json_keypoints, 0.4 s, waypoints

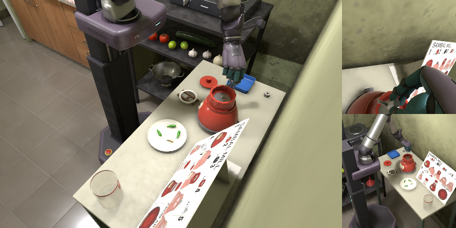R 513 92 217, 1 0 -100, 70 -71 1, 6, tips 15 35 124, 25 56 126, 6 57 125, -10 43 56, -22 42 51. Base. Camera 738 -569 803, -40 51 -77, 79 62 0
{"arm": {"points": [512.6, 92.2, 336.7, 504.1, 101.4, 216.7, 522.7, 82.6, 216.8], "thumb": [14.5, 34.8, 124.4], "index": [25.0, 56.0, 126.3], "middle": [6.4, 56.6, 125.3], "ring": [-10.5, 43.0, 55.7], "little": [-21.9, 41.8, 50.9]}, "base": [0.0, 0.0, 0.000]}

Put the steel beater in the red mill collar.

{"arm": {"points": [497.3, 61.4, 310.5, 490.4, 68.1, 190.5, 504.6, 54.0, 190.5], "thumb": [17.5, 50.8, 119.4], "index": [22.0, 46.0, 122.3], "middle": [5.4, 49.6, 122.2], "ring": [-10.7, 43.6, 55.4], "little": [-21.5, 41.7, 50.9]}, "base": [0.0, 0.1, 0.000]}
